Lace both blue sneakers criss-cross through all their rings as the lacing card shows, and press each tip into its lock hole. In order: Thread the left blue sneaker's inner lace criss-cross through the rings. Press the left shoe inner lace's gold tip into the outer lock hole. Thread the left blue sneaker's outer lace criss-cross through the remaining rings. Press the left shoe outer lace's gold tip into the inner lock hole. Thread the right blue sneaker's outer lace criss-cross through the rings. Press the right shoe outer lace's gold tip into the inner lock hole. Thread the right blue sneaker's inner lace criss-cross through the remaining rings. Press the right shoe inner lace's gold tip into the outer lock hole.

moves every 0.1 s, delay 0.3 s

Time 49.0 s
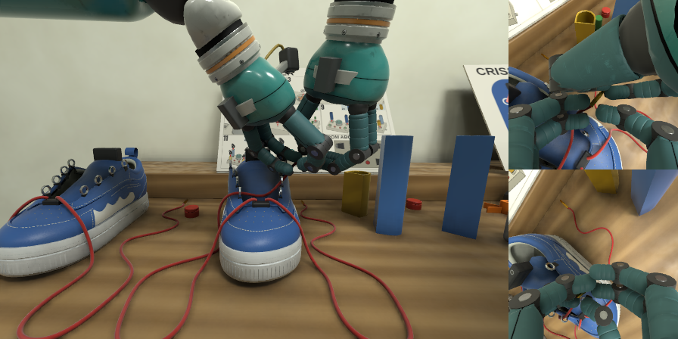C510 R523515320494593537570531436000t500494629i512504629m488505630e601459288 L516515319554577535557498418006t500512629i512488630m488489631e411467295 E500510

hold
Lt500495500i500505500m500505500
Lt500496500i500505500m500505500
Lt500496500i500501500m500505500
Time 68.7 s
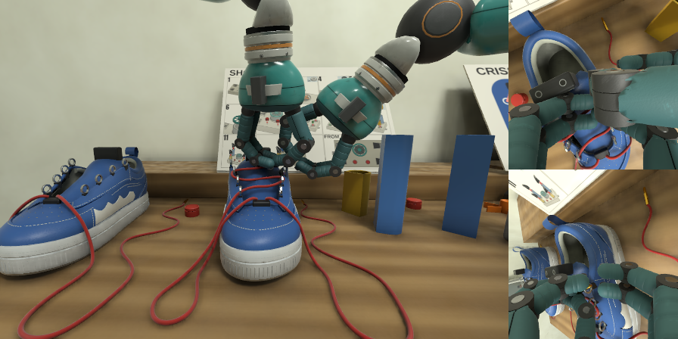C510 R516516336439571535572568487009t500487629i512513630m488512630e617472278 L509516331507595529590507456000t500507629i512494631m488498630e431454299 E500510

Rt500501500i500499500m500499500
Rt500502500i500498500m500498500
Rt500498503i500502502m500503502
hold
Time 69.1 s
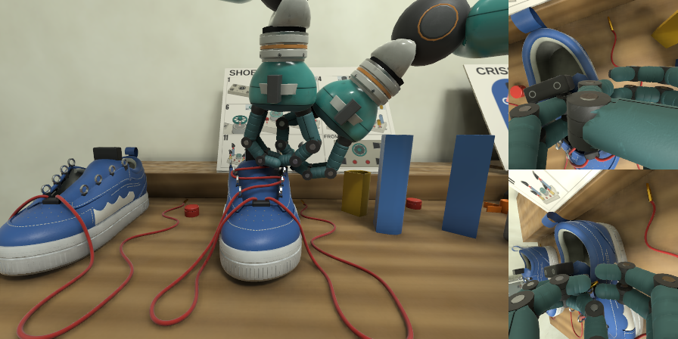C510 R515517335439571535572568487002t500490627i512509629m488508629e616473279 L510516331501596527593509465000t500506629i512494630m488498630e437454300 E500510

Rt500498501
Rt500499500i500501500
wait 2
R501499499
R501497498t500504500i500497500m500497500
Rt500505500i500495500m500495500
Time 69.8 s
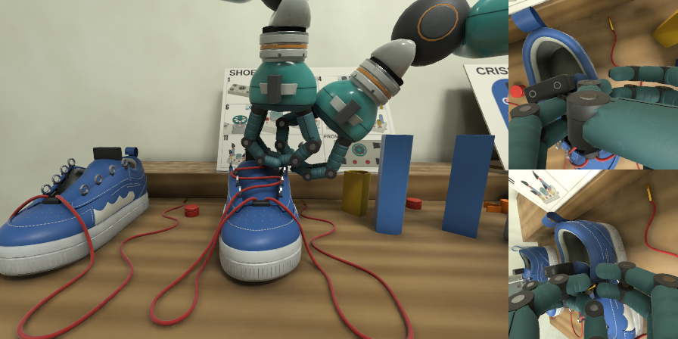C510 R515517335439571535572568487006t500488629i512511631m488511631e616473279 L510516331501596528593509465000t500506629i512495630m488498630e437454300 E500510

Rt500505500i500495500m500495500
Rt500502500i500498500m500498500
Rt500501499i500498499m500498499
Rt500502498m500498498
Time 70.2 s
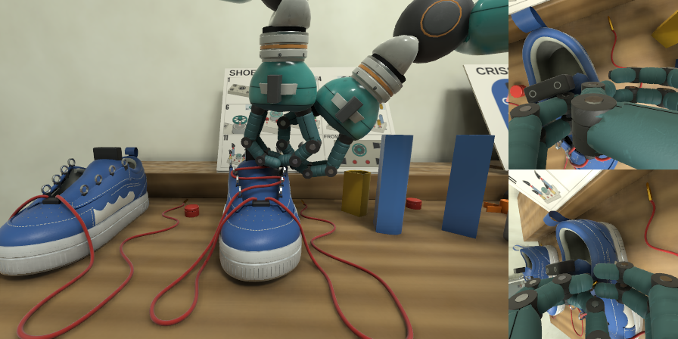C510 R515516335439571535572568487000t500492629i512508631m488508631e617473278 L510516331501596528593509465000t500506629i512495630m488498630e437454300 E500510

Rt500501499m500499499
hold
Rm500499500
Lt500497499m500501499
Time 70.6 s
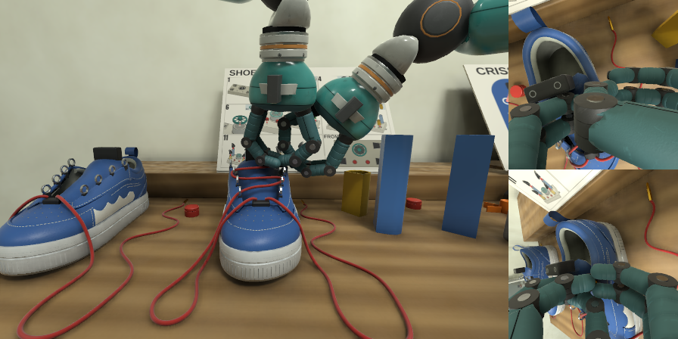C510 R515516335439571535572568487000t500493629i512506630m488506630e617473278 L510516331501596528593509465000t500506629i512495630m488498630e437454300 E500510

Lt500499499i500501499m500499499
Lt500502500i500498500m500495500
Lt500505500i500495500m500493501
Li500495500m500494501
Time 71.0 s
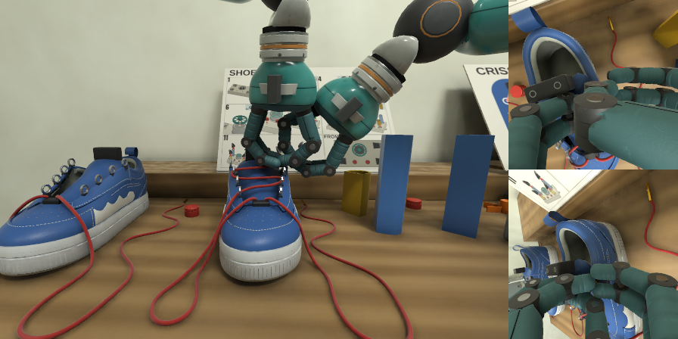C510 R515516335439571535572568487000t500493629i512505630m488506630e617473278 L510516331501596528593509465000t500506629i512495630m488498630e437454300 E500510

Lt500505501m500496501
Lt500504501i500497501
L498497498t500503501i500497501
L496494496501501500500t500505501i500494501m500496500
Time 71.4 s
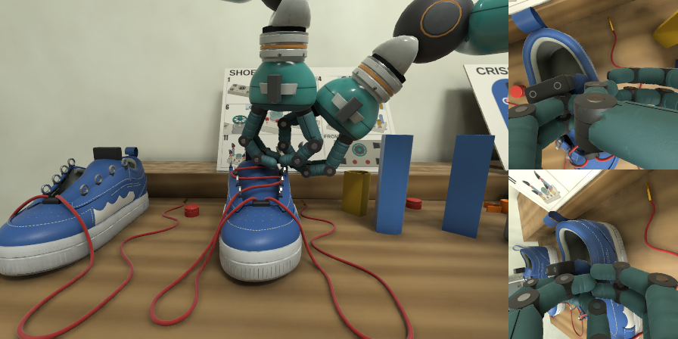C510 R515516335439571535572568487000t500493629i512505630m488506630e617473278 L510516331501596528593509465001t500510629i512492630m488491630e437454300 E500510

R500500500501501499500 L495493495503502499500t500505501i500494501
R501500500501503498500 L495495496506504499500t500502500i500497500
R501501499501505497500 L494498498510507499500m500498500
R500501499502506496500 L494501498512509499500
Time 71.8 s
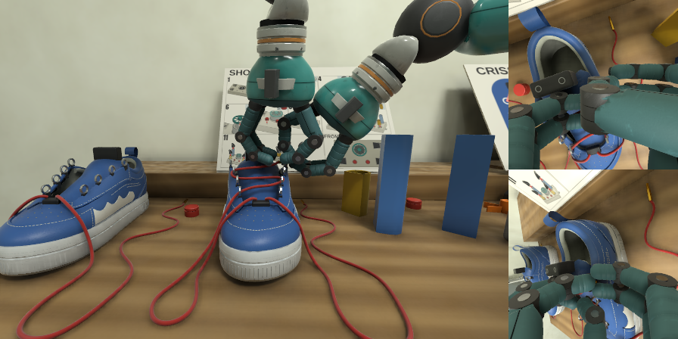C510 R515516335439571535572568487000t500493629i512505630m488506630e617473278 L509514330502596529593509464009t500514630i512487631m488489631e436453299 E500510

R500500500502507495500 L494502499513509499500
R500501500502507495500 L495502499514509499500
R501501499503507495500 L495501499514510499500
R501501500503508495500 L494502499513510499500
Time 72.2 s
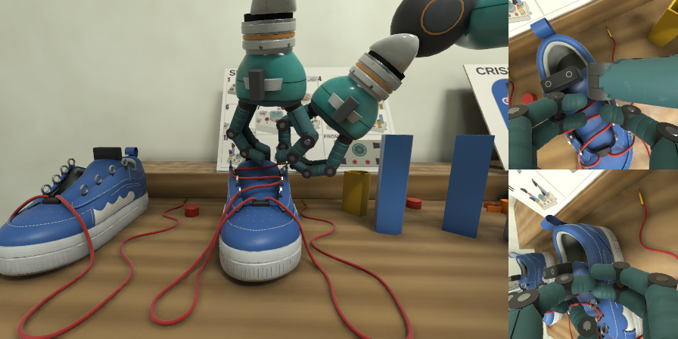C510 R516517335446573541574565483000t500493629i512505630m488506630e616472279 L507513329507590543589514456013t500516630i512486631m488486631e430451298 E500510

R500501500502508496500 L494502499513509499500
R500501500502507496500 L495502499513509498500
L497501500509506499500
Rt500501499m500499499
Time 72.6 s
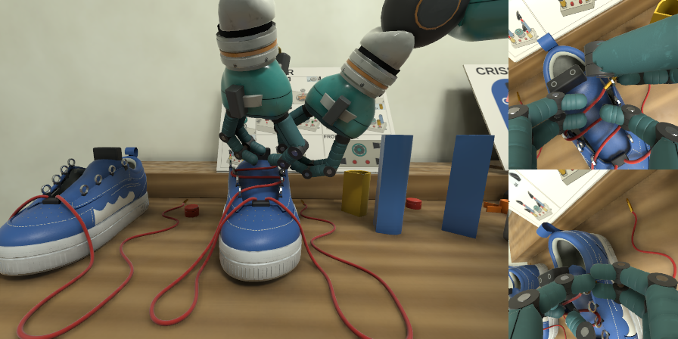C510 R516517335456575550577560477000t500493629i512505630m488506630e613472281 L505514329516579559582523447013t500516630i512486631m488486631e424452297 E500510

hold
hold
Ri500499500
Rt500501500
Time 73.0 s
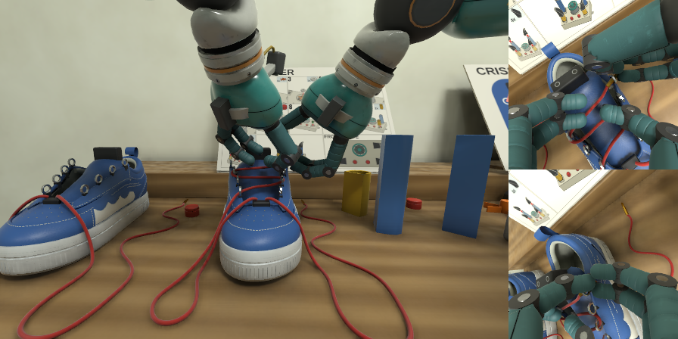C510 R516517335461575553577558474000t500494629i512505630m488505630e611472283 L504514329521572566578528445013t500516630i512486631m488486631e420453296 E500510

Rm500499500
R500499500
Rt500502499i500499499m500498499
hold
hold
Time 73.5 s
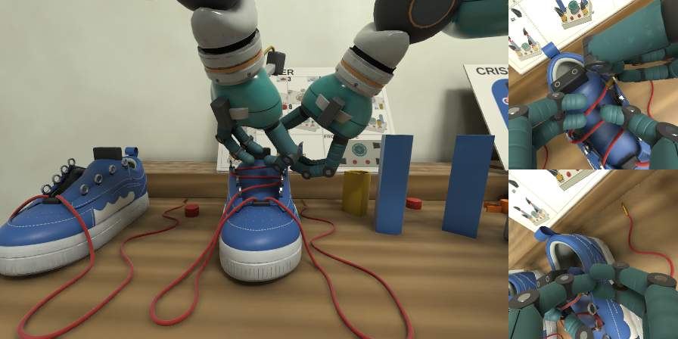C510 R516517335461575553577558474000t500494629i512505630m488505630e611472283 L504514329521573566579528445013t500516630i512486631m488486631e420453296 E500510

hold
R503501501e502496498
R507501502
R509501502
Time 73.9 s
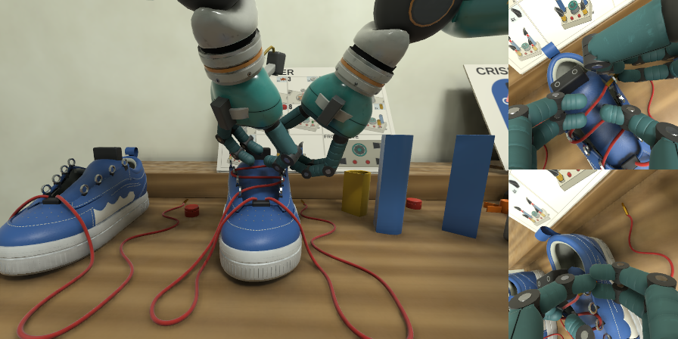C510 R516517335461575553577558474000t500494629i512505630m488505630e611472283 L504514329521573566579528445013t500516630i512486631m488486631e420453296 E500510

R509502502
R507499503
R504498503
R502498502
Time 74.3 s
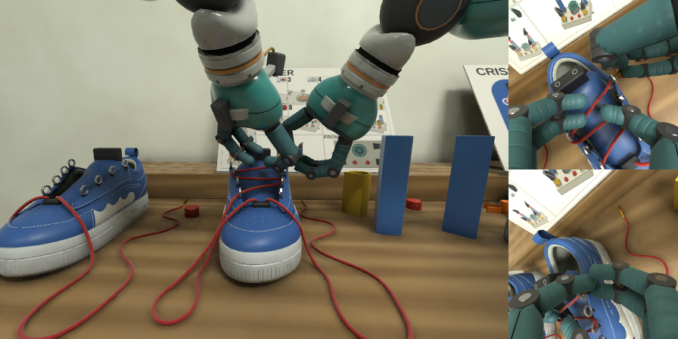C510 R519518336461575553577558474000t500494629i512505630m488505630e613471281 L504514329521573566579528445013t500516630i512486631m488486631e420454296 E500510

hold
hold
hold
hold
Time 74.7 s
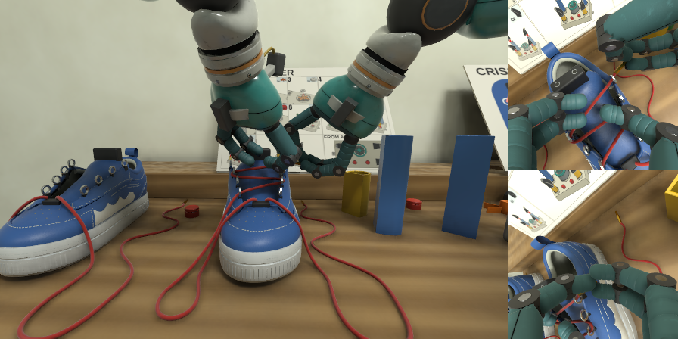C510 R521517337461575553577558474000t500494629i512505630m488505630e614470280 L504514329521573566579528445013t500516630i512486631m488486631e420454296 E500510

R501501501
R502502502
R504501501
R506500500
R506500500
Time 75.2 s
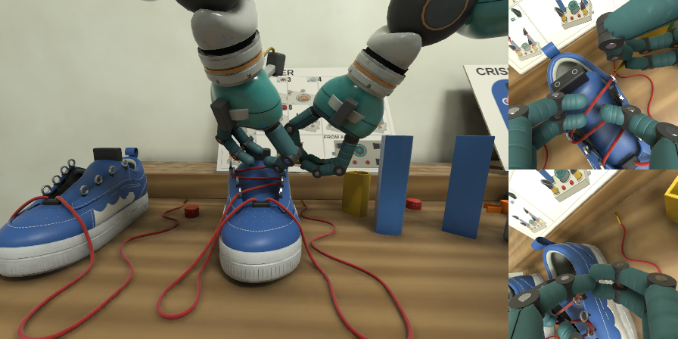C510 R521517337461575553577558474000t500494629i512505630m488505630e614470280 L504514329521573566579528445013t500516630i512486631m488486631e420454296 E500510

R505500500500501499500
R504497498497502497500 L503498500498501499500
R503493495493504496500 L507495500496503497500
R502490494489506494500 L509492501495504496500
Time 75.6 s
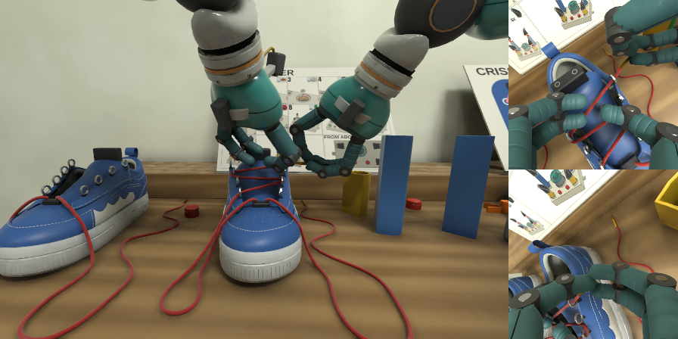C510 R523518337461576553577558474000t500494629i512505630m488505630e616470279 L504514329521573566579528445013t500516630i512486631m488486631e420454296 E500510

R501488493487507492500 L511491501494504496500
R501488492487507492500 L512490502494505496500
R501489492488506492500 L511491501494505496500
R501493496492503495500 L506494501
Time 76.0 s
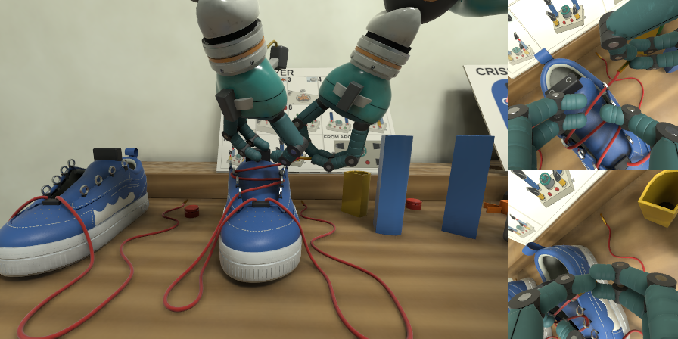C510 R525514335470584545579548462000t500494629i512505630m488505630e613467281 L507512329526575560577521440013t500516630i512486631m488486631e419453296 E500510

R500497499 L502498500499501499500
L501500500
hold
L501500500499501499500t500499500
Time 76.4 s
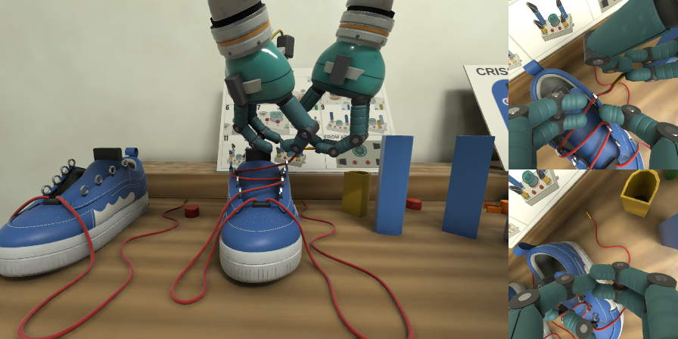C510 R526511332481592535580535451000t500494629i512505630m488505630e607462285 L511509330533578554575514435013t500516630i512486631m488486631e418452295 E500510

L509500500496503496500t500497499i500502499m500502499e500500500
L516500500494505493500t500498500i500503500m500502500
L517501501495505493500t500498499i500502499m500502499
L514502502496504495500t500497499i500503499m500503499
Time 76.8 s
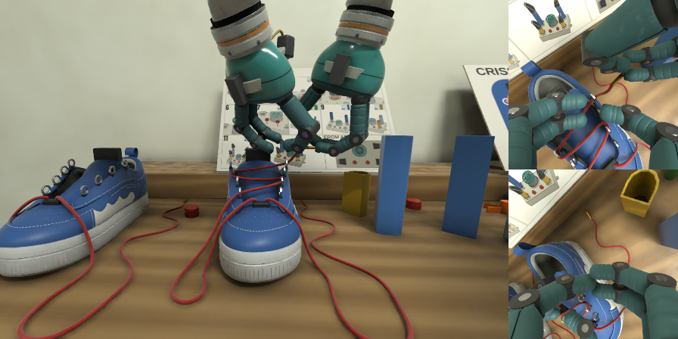C510 R526511332481592535580535451000t500494629i512505630m488505630e607462285 L511509330534578552574512433012t500515630i512486631m488486631e418452295 E500510

L510504502t500500499i500501500m500501500
L507505502499501499500t500499499i500502499m500502499
Lt500501501i500499501m500499501
L501501501
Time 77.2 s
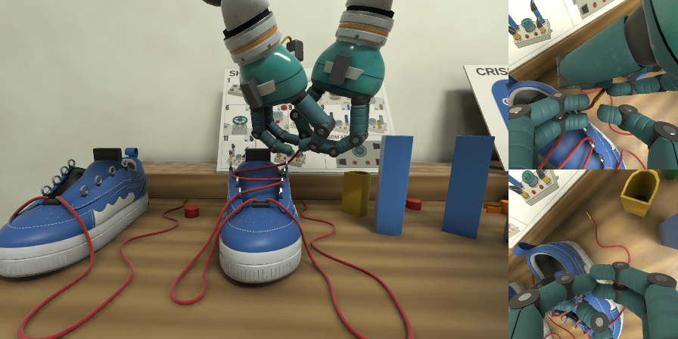C510 R526511332481592535580535451000t500494629i512505630m488505630e607462285 L518509330544578544570501428006t500512628i512489630m488489630e419455296 E500510

Li500499501
hold
Lt500496500i500504500m500504500
Lt500495500i500505500m500505500
Li500505500m500505500
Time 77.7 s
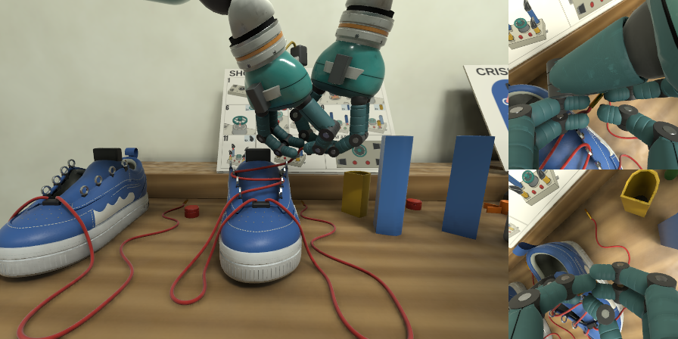C510 R526511332481592535580535451000t500494629i512505630m488505630e607462285 L520510331545578543569500428007t500513629i512488631m488488631e420456297 E500510

Lt500496500i500505500m500505500
Lt500496500i500505500m500505500
Lt500501500i500500499m500505500
Lt500500499i500501499m500503500
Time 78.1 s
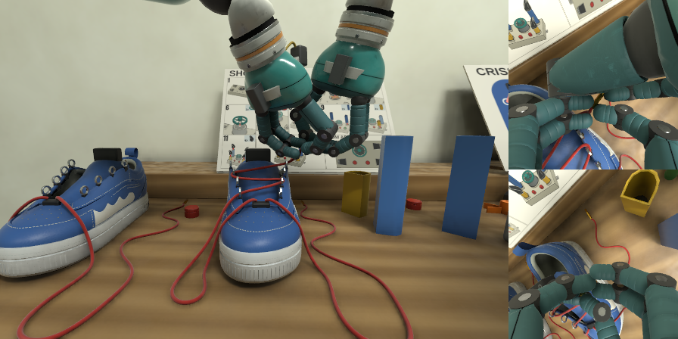C510 R526511332481592535580535451000t500494629i512505630m488505630e607462285 L520510331545578543569500428000t500508629i512493631m488493631e420456297 E500510

Lt500498498i500503498m500501498
Lt500496498i500505498m500501498
Lt500495498m500502498
Rt500501500m500499500
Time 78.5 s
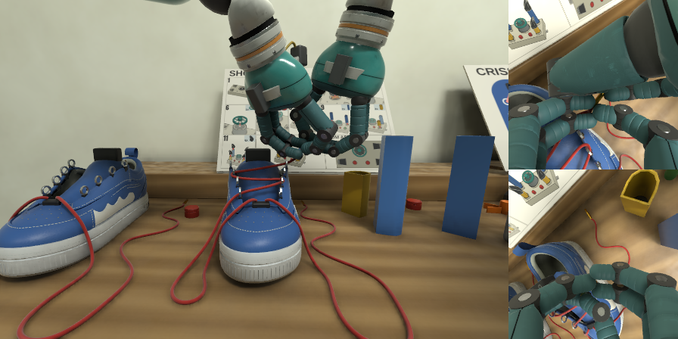C510 R526511332481592535580535451000t500494629i512505630m488505630e607462285 L520510331545578543569500428000t500508630i512494631m488497631e420456297 E500510

Rt500499500i500501500m500501500 Lt500495497i500505498
Rt500497500i500502500m500502500 Li500506497m500502499
Rt500496500i500504500m500504500 Lm500503499
Rt500495500i500505500m500505500 Lt500494496m500503498
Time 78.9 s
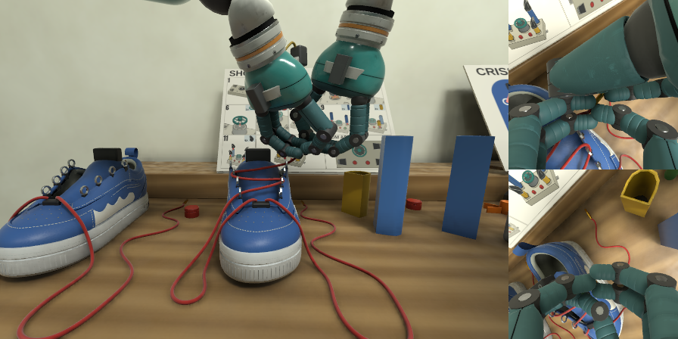C510 R526511332481592535580535451000t500494629i512505630m488505630e607462285 L520510331545578543570500428000t500507630i512494631m488498629e420456297 E500510

Rt500497500 Li500507496m500503498
Rm500503500
Rt500497500i500504500m500504500 L499500500
R503499501t500494500i500506500m500506500 L494498499
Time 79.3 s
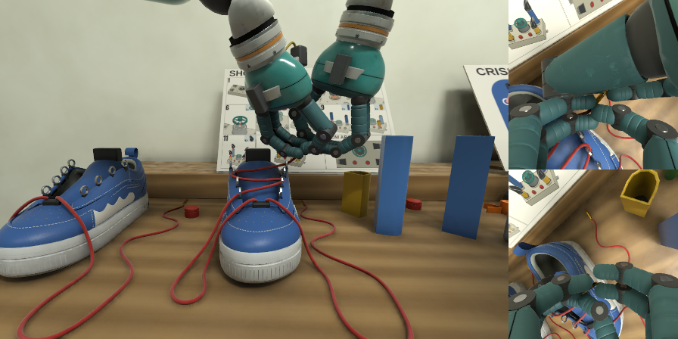C510 R526511332481592535580535451003t500490629i512509630m488509630e607462285 L520510331545578543570500428000t500506629i512495631m488499629e420456297 E500510

R507497502t500494501i500506501 L489494499
R508491504 L491485500
R508486507 L496476501
R507485508500501500500t500499500 L499472501
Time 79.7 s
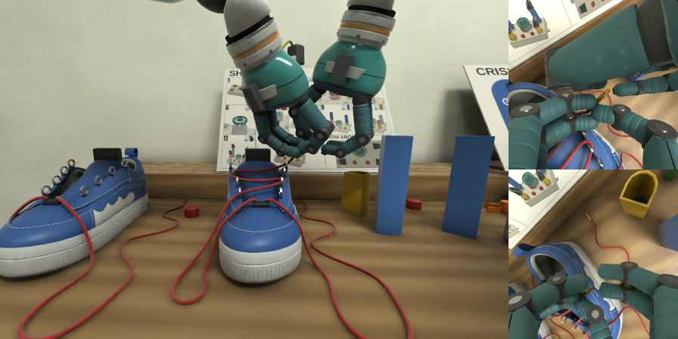C510 R527511333481592535580535451012t500485629i512514630m488514630e607462285 L518510330545578543569500428000t500506629i512495631m488499629e419456297 E500510

R506487509498501500500 L499469501e499481494
R502492511496501500500e493493504 L501465499
R498497513493502500500 L503461497
R497501514491504501500 L504458497
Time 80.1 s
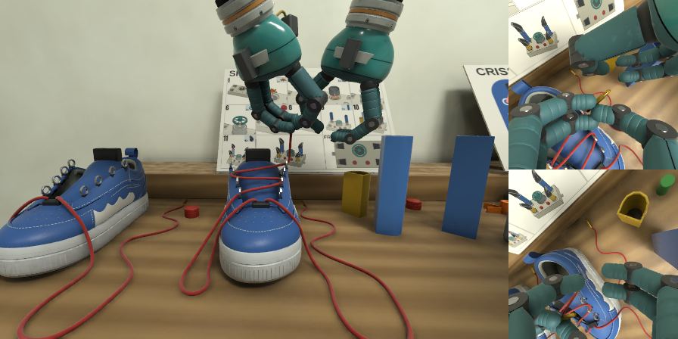C510 R530505335481592534579535450017t500482629i512516630m488516630e608460284 L516500330545578543569500428000t500506629i512495631m488499629e417451295 E500510

R497502514491504501500 L504458497t500496498i500504498m500501500
R497502514491503500500 L505458496t500497498
R497502515491503500500 L505457496
R497502515491503501500 L505458496
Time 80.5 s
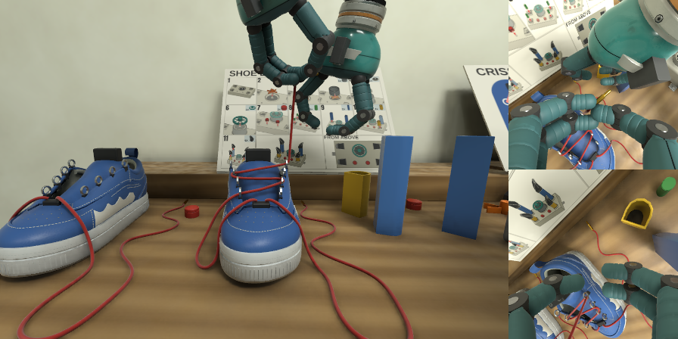C510 R529504341482595524577529443017t500482629i512516630m488517630e604459287 L517482329545578543569500428000t500506629i512495631m488499629e418443292 E500510

R497502514491504501500 L505458496e510481493
R497502514492504500500 L504458497e510480492
R497501513492503500500 L504459496e511481492
R498501510494502500500 L504464496
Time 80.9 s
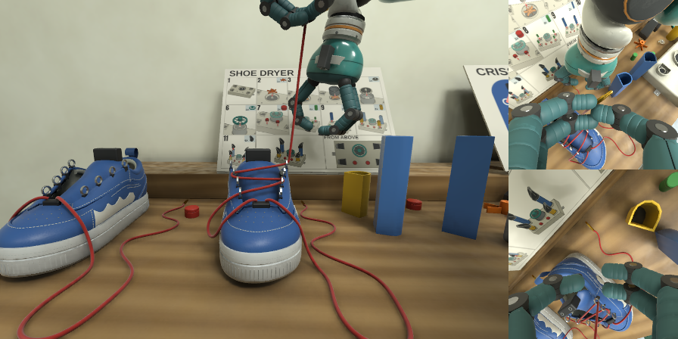C510 R528505347481598511574522436017t500482629i512516630m488517630e596460292 L519464327545578543569500428000t500506629i512495631m488498630e421435290 E500510

R499501506496501500500 L503471498
R500500503 L503476498
R500500501 L503481498
L501489499
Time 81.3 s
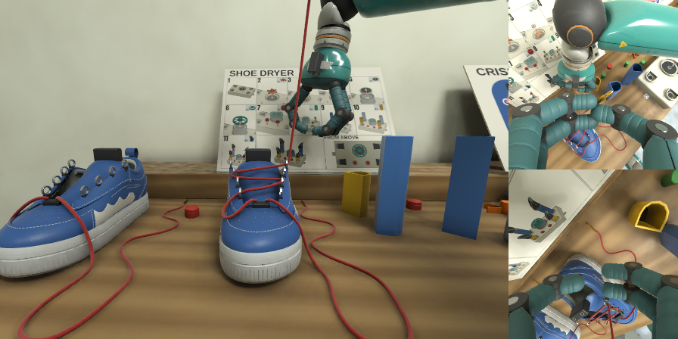C510 R527506352482598501571514431017t500482629i512517630m488517630e588461296 L521447326545578543569500428000t500506629i512495631m488498630e426427286 E500510

L500496500
hold
hold
hold
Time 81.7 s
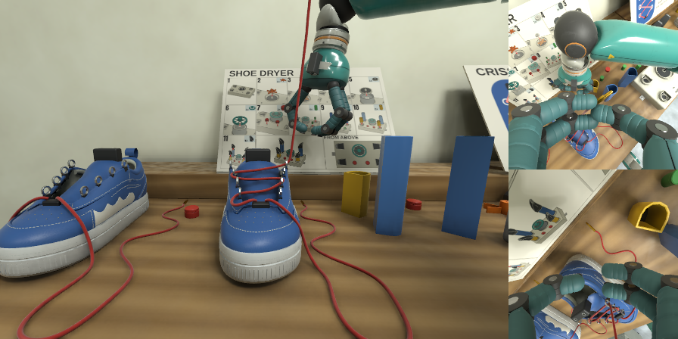C510 R527506352482598501571514431017t500482629i512517630m488517630e586461296 L522441325545578543569500428000t500506629i512495631m488498630e429424285 E500510

hold
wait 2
L499508501502501507500
L499517501504502515500
L500520501505503518500
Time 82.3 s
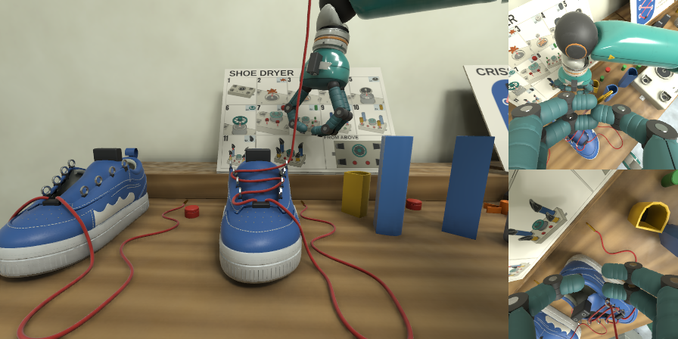C510 R527506352482598501571514431017t500482629i512517630m488517630e587461296 L522441325545578543569500428000t500506629i512495631m488498630e429424285 E500510

L500519502505503518500
L499519502504503518500
L499520501504503517500
L499521501505503517500
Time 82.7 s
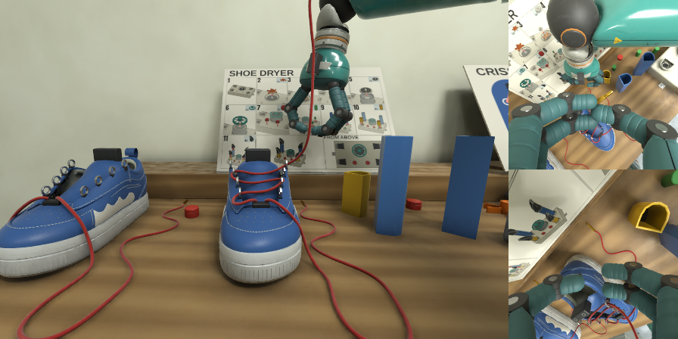C510 R527506352482598501571514431017t500482629i512517630m488517630e586461296 L521448326529584546565518426000t500506629i512495631m488498630e434423285 E500510

L499520502505502518500
L499520501504502518500
L499520501504503518500
L499520502505503517500e520499497
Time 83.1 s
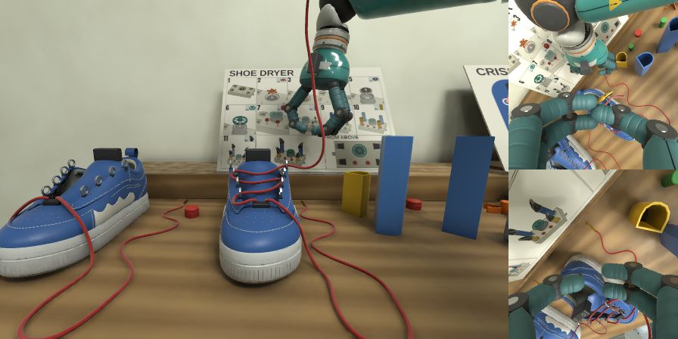C510 R527506352482598501571514431017t500482629i512517630m488517630e586461296 L520456327509585551554539426000t500506629i512495631m488498630e442422285 E500510

L499521501505503517500
L499521501504503518500
L499521501504503518500
L499520501505503517500
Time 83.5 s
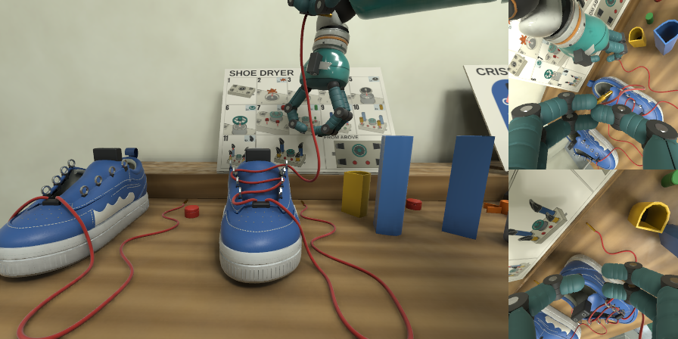C510 R527506352482598501571514431017t500482629i512517630m488517630e586461296 L519465328489581557539557427000t500506629i512495631m488498630e451422284 E500510

L499520501505503517500
L498521501504503518500
L499522502504503518500
L499521502504502517500
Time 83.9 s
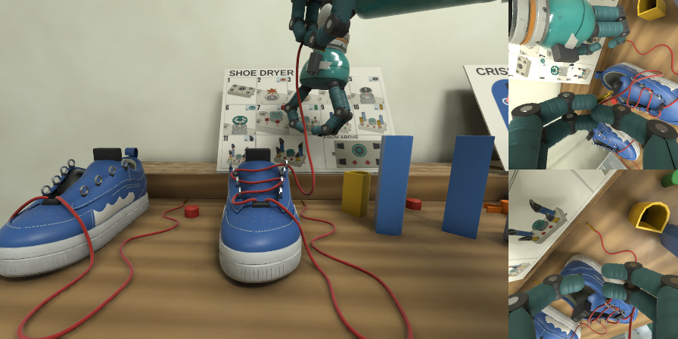C510 R527505352482598501571514431017t500482629i512517630m488517630e586461296 L518474328471572563519569430000t500506629i512495631m488498630e461423284 E500510

L498521501505502517500
R498500500 L497520502505503517500
R496501500500501501500 L494520504504503517500
R493502501501501501500 L489517508504503517500
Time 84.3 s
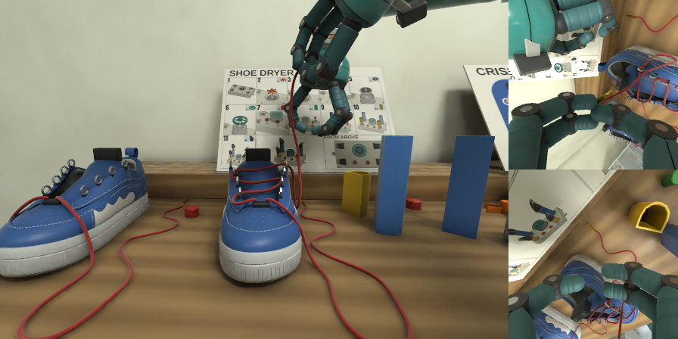C510 R527505352482598501571514431017t500482629i512517630m488517630e586461296 L517483329455558569497575434000t500506629i512495631m488498630e471428283 E500510

R490503501501500501500 L485515512504503517500
R487503500 L482514514504503516500
R486503500501500501500 L481514514504503516500
R487502500 L482513513504503515500
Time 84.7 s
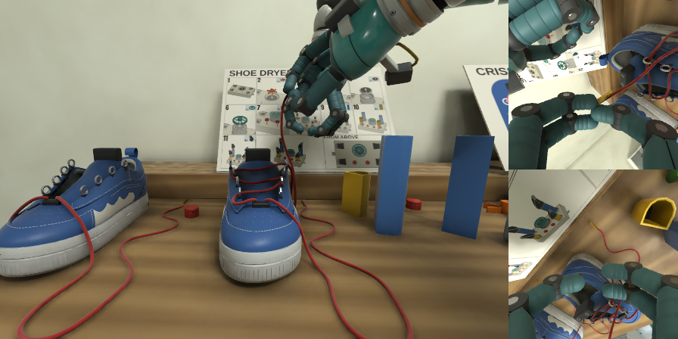C510 R525506352481598502570515431017t500482629i512517630m488517630e586461296 L513490332446540574474576440000t500506629i512495631m488498630e479433283 E500510

R488502500501500501500 L485513511503502512500
R488502500 L491514507502501507500
R490501500500500501500 L497513502501500503500
R495500500 L500508500
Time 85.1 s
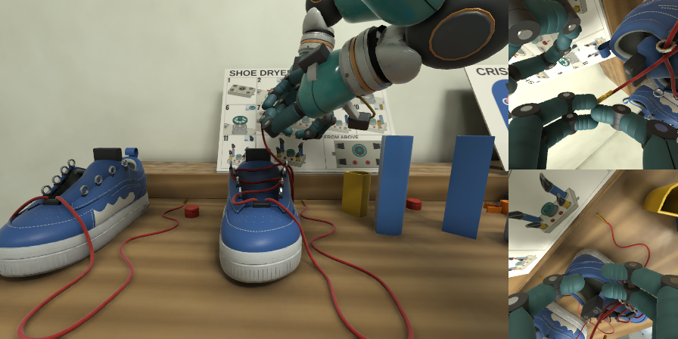C510 R519507352480598503570517431017t500482629i512517630m488517630e583462297 L505496338442522578455571446000t500506629i512495631m488498630e481438284 E500510

hold
hold
hold
R500500500 L500501500507499500500
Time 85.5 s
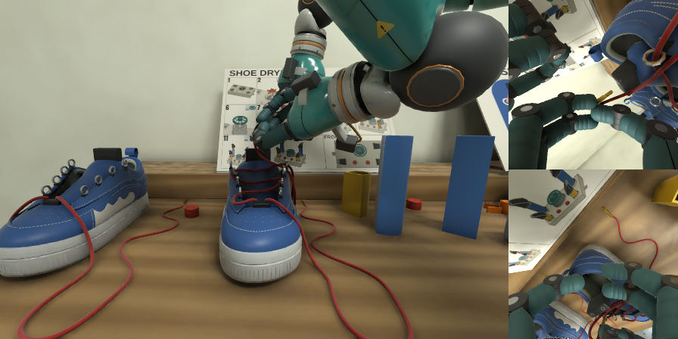C510 R516508352479598503570518431017t500482629i512517630m488517630e581462298 L504500339441518579451569447000t500506629i512495631m488498630e482442285 E500510

L500503499514499500500e518510493
L500504499513499501500e518508491
L500503500508499500500e514505492
L500503500504499500500
L500503500
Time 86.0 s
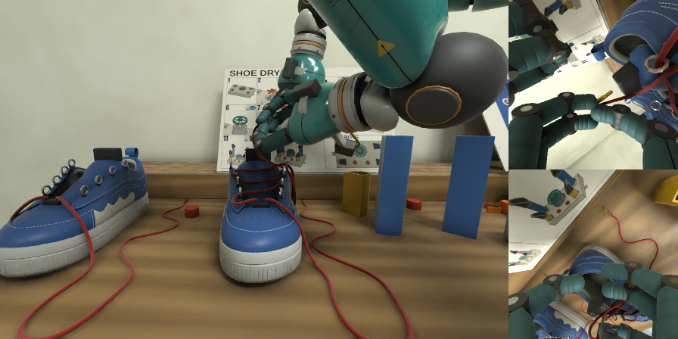C510 R516508352479598503570518431017t500482629i512517630m488517630e581462298 L504501339440510579452574454000t500506629i512495631m488498630e486444284 E500510

hold
hold
hold
L501501500
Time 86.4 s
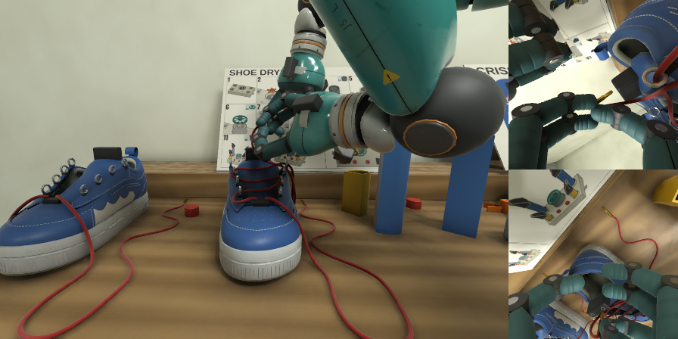C510 R516507352479598503570518431017t500482629i512517630m488517630e581462298 L504501339439503579452578459000t500506629i512495631m488498630e490446282 E500510

L501502500
L500502500
L500502500
L500503500
L500504500
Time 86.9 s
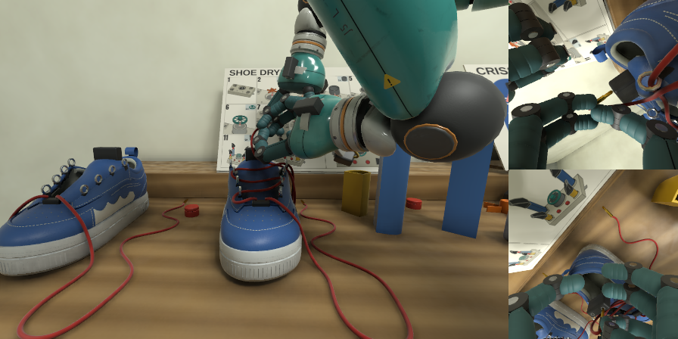C510 R516507352479598503570518431017t500482629i512517630m488517630e581462298 L504502339439504579452577459000t500506629i512495631m488498630e490447282 E500510

L500504500
L500504500
L500504500
hold
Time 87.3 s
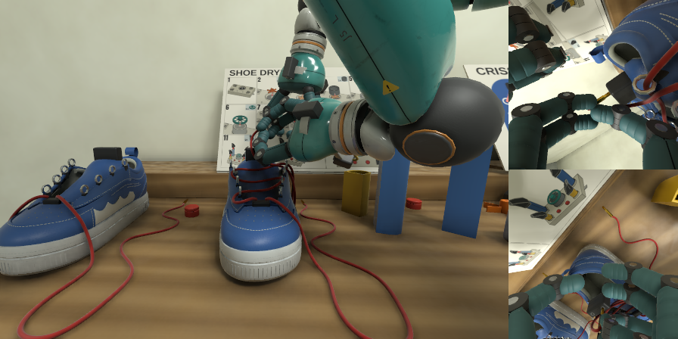C510 R516507352479598503570518431017t500482629i512517630m488517630e581462298 L504503339439503579452578459000t500506629i512495631m488498630e490447282 E500510

hold
Lm500501499
Lt500500499i500501499m500498500
Lt500505500i500496500m500493501
Lt500508500i500492500m500490501
Lt500508500i500492500m500491501
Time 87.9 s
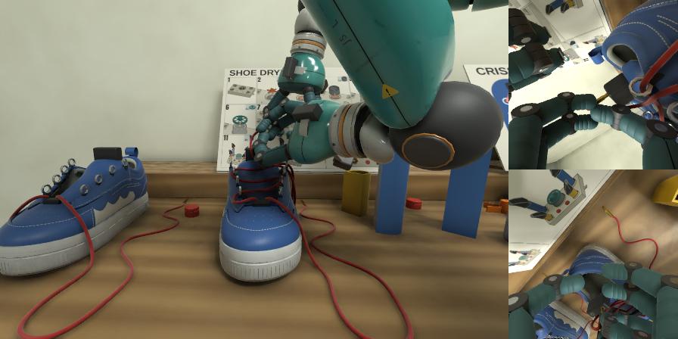C510 R516507352479598503570518431017t500482629i512517630m488517630e581462298 L504504339439503579452578460000t500506629i512495631m488498630e490448282 E500510

Li500495500
Lt500502500
hold
hold
